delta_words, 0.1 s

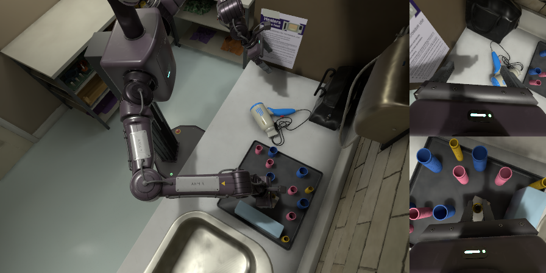R 165 956 186, 49 87 -4, -9 0 -100, 20. L 189 756 735, 64 77 -9, -15 0 -99, 110. Base. Camera 1907, -11 89 45, 99 12 0

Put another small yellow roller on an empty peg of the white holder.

R down 9 tipaway 0 open 10 L right 0 B500500500
